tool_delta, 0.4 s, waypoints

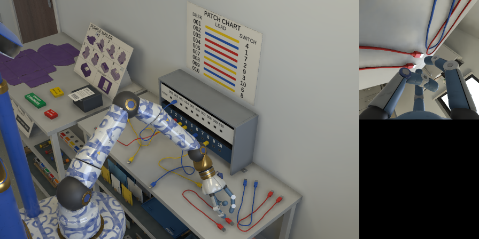R 173 1249 1108, 42 77 -49, 51 -64 -57, 31, tips 0 29 102, 18 10 146, -19 10 146. Base. Camera 1291, 0 59 80, 100 0 0

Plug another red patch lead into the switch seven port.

R506481527500499501500t500500500i500500500m500500500 B500500500
